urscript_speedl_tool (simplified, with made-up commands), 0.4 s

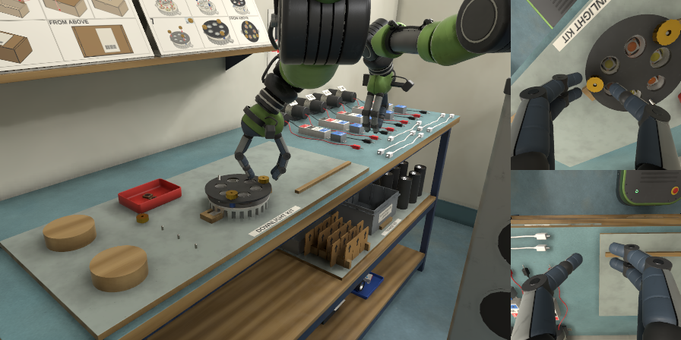R 327 293 1047, 0 100 -1, -59 0 -81, 36, tips 0 -27 146, 12 26 147, -12 26 147. L 18 340 825, 2 100 0, -100 2 -9, 37, tips 0 28 146, 12 -26 147, -12 -26 147. Base. Camera 425, 0 38 93, 100 0 0

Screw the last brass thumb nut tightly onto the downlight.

right: speedl(in_tool([0.000, 0.000, 0.000, 0.00, 0.00, 0.00]), a=5)
right: rq_move(181)
right: set_thumb([0.000, 0.000, 0.000])
right: set_index([0.000, 0.000, 0.000])
right: set_middle([0.000, 0.000, 0.000])
left: speedl(in_tool([0.001, -0.001, -0.026, 0.00, 0.00, 0.00]), a=5)
left: rq_move(181)
left: set_thumb([0.000, 0.000, 0.000])
left: set_index([0.000, 0.000, 0.000])
left: set_middle([0.000, 0.000, 0.000])
set_base([0.000, 0.000, 0.000])
